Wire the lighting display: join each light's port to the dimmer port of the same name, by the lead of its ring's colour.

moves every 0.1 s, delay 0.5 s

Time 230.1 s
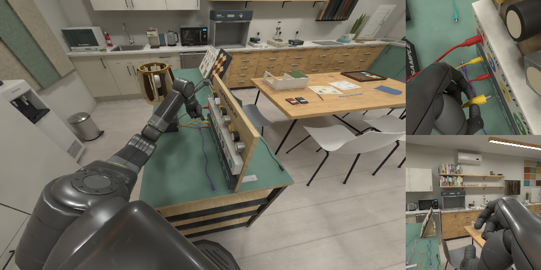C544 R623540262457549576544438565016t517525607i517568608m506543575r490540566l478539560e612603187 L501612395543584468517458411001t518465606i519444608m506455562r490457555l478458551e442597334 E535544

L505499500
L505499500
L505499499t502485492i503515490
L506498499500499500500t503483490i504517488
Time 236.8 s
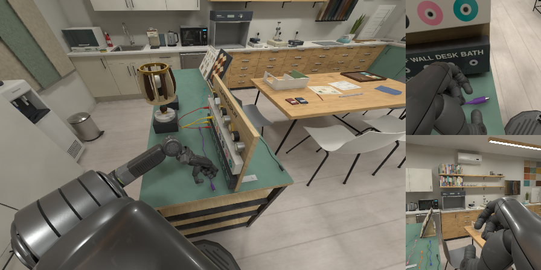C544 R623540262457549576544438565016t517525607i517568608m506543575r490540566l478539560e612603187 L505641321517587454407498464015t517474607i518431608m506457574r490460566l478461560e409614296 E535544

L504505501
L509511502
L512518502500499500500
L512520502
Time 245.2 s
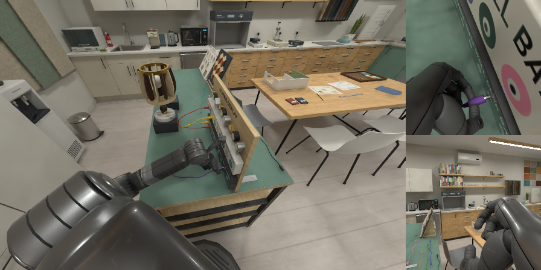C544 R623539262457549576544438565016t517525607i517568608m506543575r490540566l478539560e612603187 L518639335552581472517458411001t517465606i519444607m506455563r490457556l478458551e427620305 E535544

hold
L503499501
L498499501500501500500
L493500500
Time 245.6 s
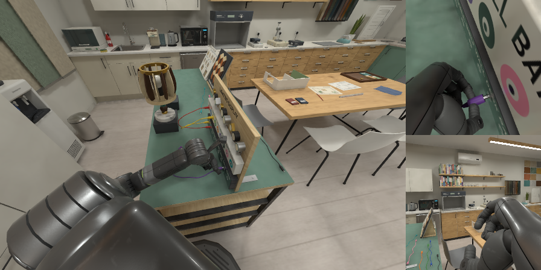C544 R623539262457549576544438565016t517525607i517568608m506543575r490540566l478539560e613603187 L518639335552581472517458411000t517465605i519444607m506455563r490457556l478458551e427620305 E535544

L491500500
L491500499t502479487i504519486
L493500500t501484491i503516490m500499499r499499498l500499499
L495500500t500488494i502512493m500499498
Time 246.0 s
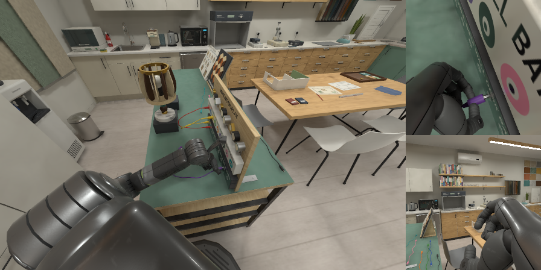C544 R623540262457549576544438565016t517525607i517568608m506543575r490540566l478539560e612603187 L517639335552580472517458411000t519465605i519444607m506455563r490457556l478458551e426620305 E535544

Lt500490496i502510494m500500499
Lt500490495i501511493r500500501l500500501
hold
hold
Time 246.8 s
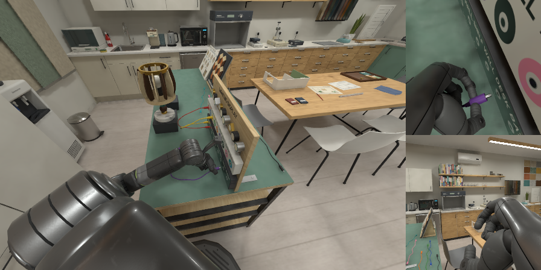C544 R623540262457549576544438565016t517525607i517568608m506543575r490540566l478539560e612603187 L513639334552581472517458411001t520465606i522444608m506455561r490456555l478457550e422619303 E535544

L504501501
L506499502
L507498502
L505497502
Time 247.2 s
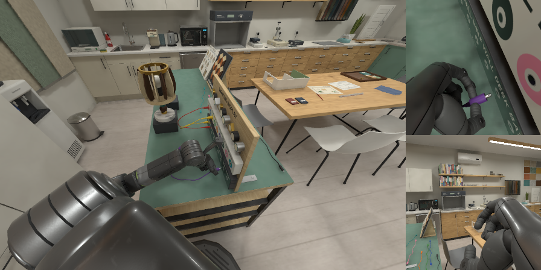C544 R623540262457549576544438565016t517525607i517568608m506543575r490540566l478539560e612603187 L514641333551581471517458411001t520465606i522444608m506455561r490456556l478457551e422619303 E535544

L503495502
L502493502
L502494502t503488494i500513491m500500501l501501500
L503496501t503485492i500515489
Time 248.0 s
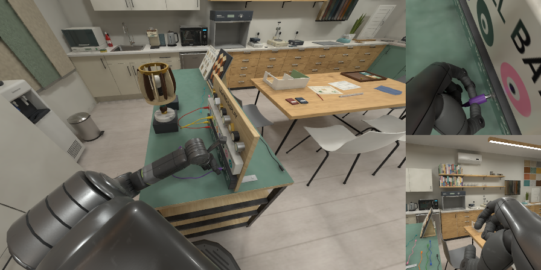C544 R623540262457549576544438565016t517525607i517568608m506543575r490540566l478539560e612603187 L517639334550581471517458411001t519465606i521444608m506455562r490456556l478458551e427620305 E535544

hold
hold
L506498502501499500500i506522483
L509498502501498500500
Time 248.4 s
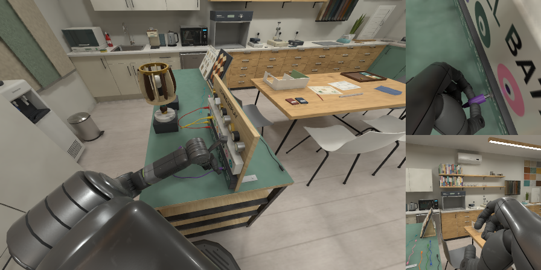C544 R623540262457549576544438565016t517525607i517568608m506543575r490540566l478539560e612603187 L518639334550582471518458411001t519465605i519444607m506455562r490456556l478458551e428620306 E535544

L510497502500497499500
L511497502
L510496501500499499500
L510496501501499499500t503477484
hold
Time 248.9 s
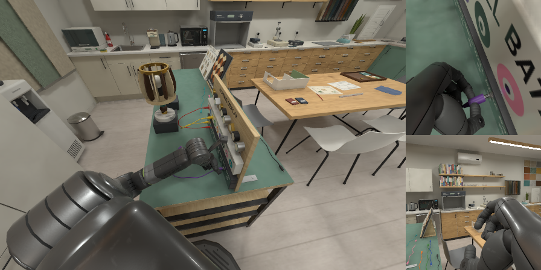C544 R623539262457549576544438565016t517525607i517568608m506543575r490540566l478539560e612603187 L518639334550582472518458411000t519464606i519444608m506455562r490456556l478458551e429621306 E535544

hold
L509497501
hold
hold
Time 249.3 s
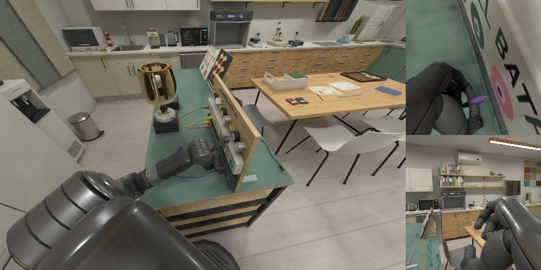C544 R623539262457549576544438565016t517525607i517568608m506543575r490540566l478539560e613603187 L520639334551582473521458412000t518464606i518443608m506455562r490456556l478458551e432621306 E535544

hold
hold
L508497501500500499500
L509496501
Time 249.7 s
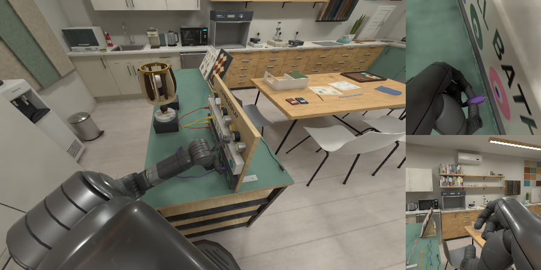C544 R623539262457549576544438565016t517525607i517568608m506543575r490540566l478539560e613603187 L520639334551582474522458412000t517464605i518443608m506455562r490456556l478458551e432622306 E535544

L509496501
hold
hold
hold
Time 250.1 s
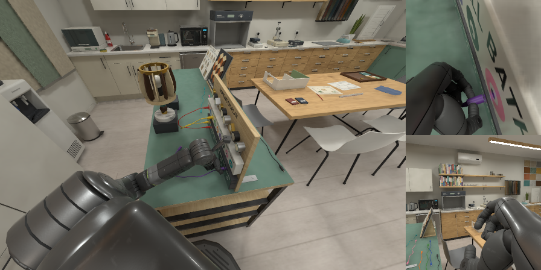C544 R623539262457549576544438565016t517525607i517568608m506543575r490540566l478539560e613603187 L520639334551582474522458412000t517464605i518443608m506455562r490456556l478458551e432622305 E535544

L505498501
L501498502500502499500
L500499501500503500500
hold
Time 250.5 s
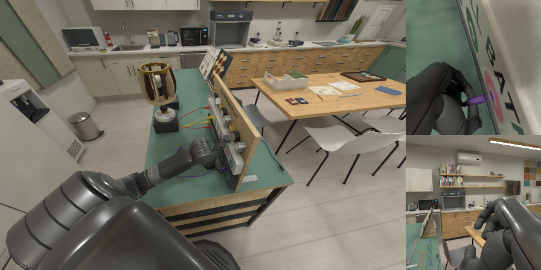C544 R623539262457549576544438565016t517525607i517568608m506543575r490540566l478539560e613603187 L521639335551582474522458412000t516463605i518443608m506455562r490456556l478458551e433622306 E535544

hold
L502498501
hold
L500500500
hold
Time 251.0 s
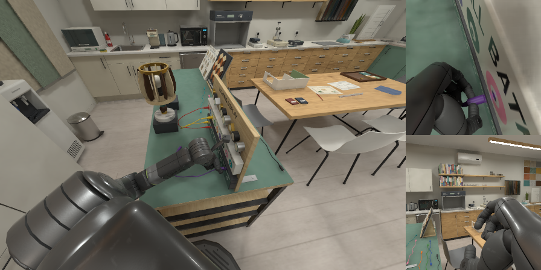C544 R623540262457549576544438565016t517525607i517568608m506543575r490540566l478539560e612603187 L520639335551582472520458412000t517464606i518443608m506455562r490456556l478458551e430621306 E535544

hold
L500499501
hold
hold
hold
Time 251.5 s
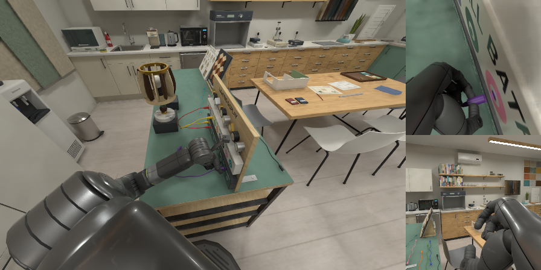C544 R623540262457549576544438565016t517525607i517568608m506543575r490540566l478539560e612603187 L519639335551582472520458412000t517464606i518443608m506455562r490456556l478458551e430621306 E535544

hold
Lt502483489i504517488
Lt500495497i501506497
L501498501t500501500i500499500
Lt500501500
Lt501502500i500498500
Lt501503500i500498499
Lt500507501i499494499m500501502r500501502l500501501
Li499493499m500501506r500502503l500501503
Lt500503500i499496500r500502507l501502506
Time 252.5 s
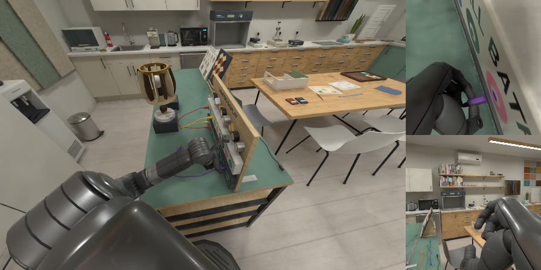C544 R623540262457549576544438565016t517525607i517568608m506543575r490540566l478539560e612603187 L520638335551582472520458412003t517465606i518441609m506455562r490456556l478458551e431621306 E535544

Li500499500m500500506r500501504
Lm500500506l501501503
Lr500500502l500500502
Lm500501504
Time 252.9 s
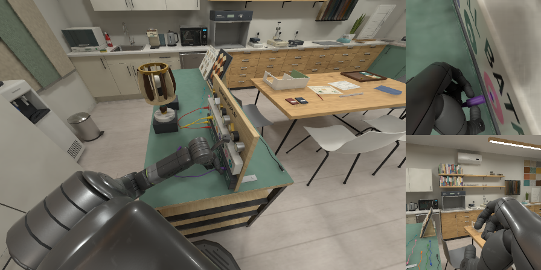C544 R623540262457549576544438565016t517525607i517568608m506543575r490540566l478539560e612603187 L520638335551582472520458412011t517471607i518436608m506456564r490458557l478459552e430621306 E535544

L499500501m500500502r500500502l500500502
L498500501m500500501r500500502
L496501500l501500502
L495501500500501500500
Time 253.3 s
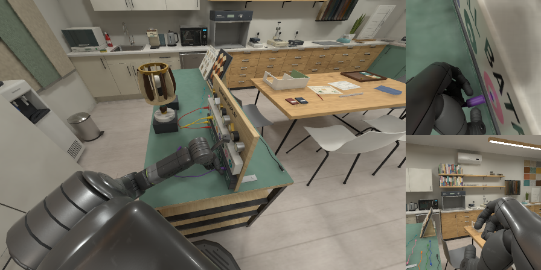C544 R623540262457549576544438565016t517525607i517568608m506543575r490540566l478539560e612603187 L520638335551582472520458412011t517472606i518435608m506456572r490459562l479461557e431621306 E535544

L493502499r500501501
L493502500500502500500
Lr500501501
L498500501
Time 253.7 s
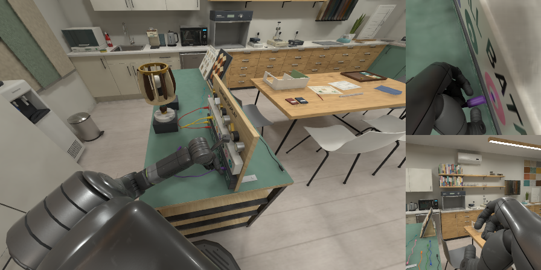C544 R623540262457549576544438565016t517525607i517568608m506543575r490540566l478539560e612603187 L519639335551582472520458412011t517471606i518435608m506456574r490459565l478461559e430621306 E535544

hold
hold
hold
Lt500495500i500505500
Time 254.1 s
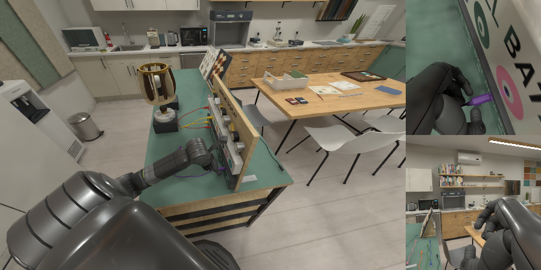C544 R623540262457549576544438565016t517525607i517568608m506543575r490540566l478539560e612603187 L517639335550582471518458411011t517471606i518435608m506456574r490460566l479461560e427620305 E535544

hold
Li501505500
Lt500499500i501505500
Lt500503500i501505500
Li500505500
Lt500503500i500505500
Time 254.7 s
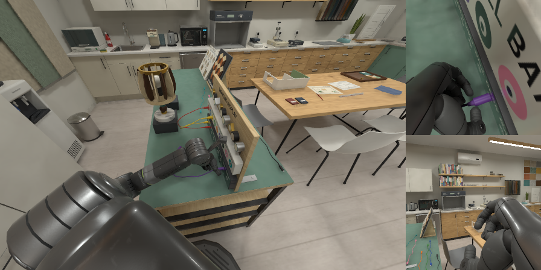C544 R623540262457549576544438565016t517525607i517568608m506543575r490540566l478539560e612603187 L517639335550582471518458411006t517468606i518438608m506456574r490460566l479461560e427620305 E535544

Lt501494498i501505497r500500499l500500499
Lt502483492i503513490m500500497r500500497l500500498
Lt503475486i505520483l500500497
Lt502482490i503516489m500500497r500500497l501500497
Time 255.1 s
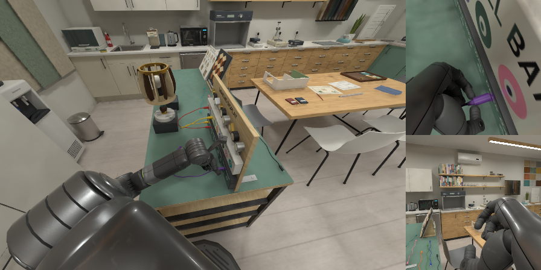C544 R623540262457549576544438565016t517525607i517568608m506543575r490540566l478539560e612603187 L517639335550582471518458411005t517469606i519443608m506456574r490460566l479461560e427620305 E535544

Lt503483490m500500497r500500497
Lt503480487i504519487m500500497r500500497l501499498
Lt504477485i505521485m500500497r500500497l500500498
Li505521484m500500497r500500497l500500498
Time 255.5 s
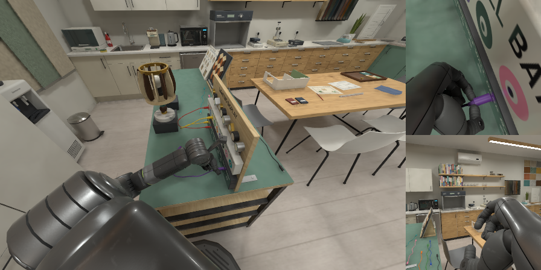C544 R623540262457549576544438565016t517525607i517568608m506543575r490540566l478539560e612603187 L517640334550582471518458411000t517465605i519446606m506456572r490460564l479461558e427620305 E535544

Lt504477484i505522484m500500497l500500498
Li505522483m500500497r500499497l500499498
hold
Lt504477484i505522483m500499497l500499498
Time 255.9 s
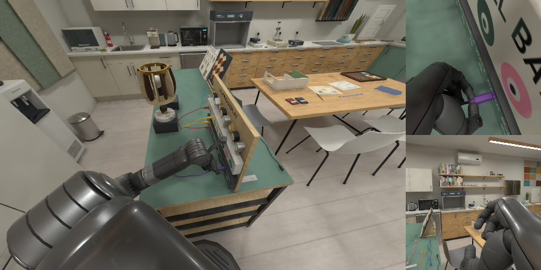C544 R623540262457549576544438565016t517525607i517568608m506543575r490540566l478539560e612603187 L517640334550582471518458411000t517462605i519447606m507456568r490460560l479460555e427620305 E535544

L505496501501499499500
L508496501501498499500r500499499l500499499
L510495501500497499500
L512495501500498499500
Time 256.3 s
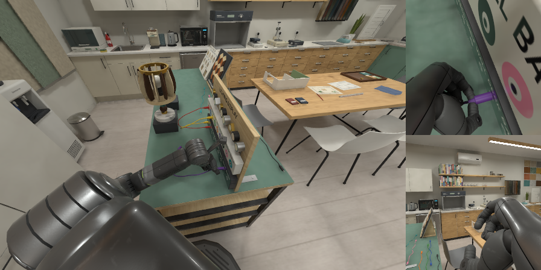C544 R623540262457549576544438565016t517525607i517568608m506543575r490540566l478539560e612603187 L517640334550582471518458411000t517462605i519448606m507456565r490459557l479460553e427620305 E535544

L513495501500499499500t505477483r499498499
L514494501
hold
L514494501
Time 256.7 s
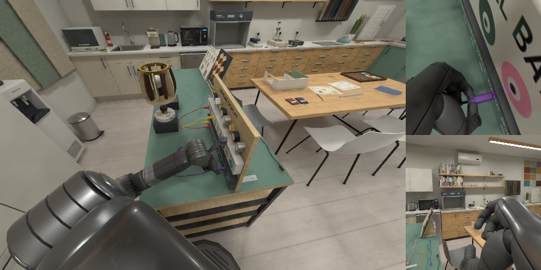C544 R623539262457549576544438565016t517525607i517568608m506543575r490540566l478539560e613603187 L518640334551582473521458412000t516461605i519448607m507455563r490459556l478459551e429621304 E535544

hold
L514494501501501499500
hold
hold
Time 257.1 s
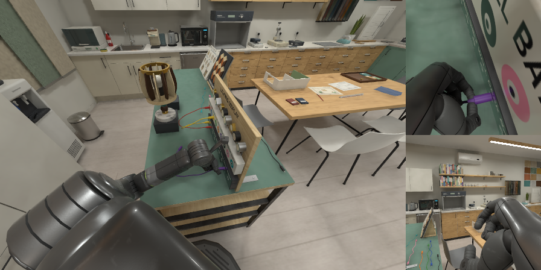C544 R624539262457549576544438565016t517525607i517568608m506543575r490540566l478539560e614603187 L519640334551582474523457412000t516461605i519448607m507455563r490457556l478458551e431622305 E535544

L505495502501505498500
L498496503501507498500
L497497503500506499500
hold
hold
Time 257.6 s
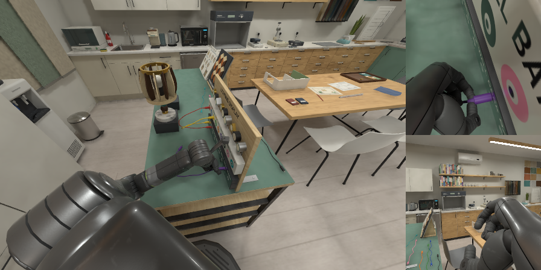C544 R624539262457549576544438565016t517525607i517568608m506543575r490540566l478539560e614603187 L519640334551582474524458413000t516461604i519448607m507455563r490457556l478458551e432622304 E535544

Lt504477484i505522481
hold
hold
L496495503t505476482i506523480
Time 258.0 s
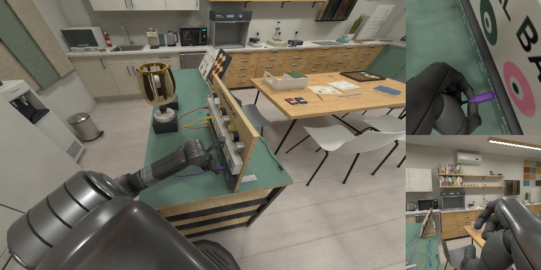C544 R623540262457549576544438565016t517525607i517568608m506543575r490540566l478539560e612603187 L515640334550581471518457411000t517460604i519450607m507455563r490457556l478458551e425620304 E535544

L491495503
L487496502501500500500
L485496502t504475481i506523478
L485496502
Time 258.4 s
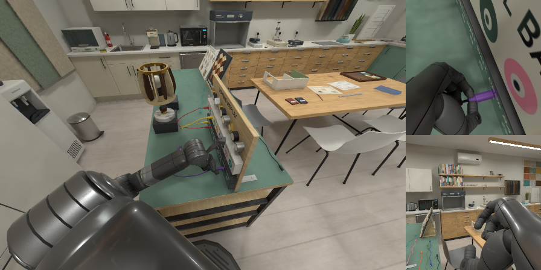C544 R623540262457549576544438565016t517525607i517568608m506543575r490540566l478539560e612603187 L516640334550581471517457411000t517459605i519450607m507455563r490457556l478458551e426620304 E535544

Lt504475480i506523477
hold
Li506524476
hold
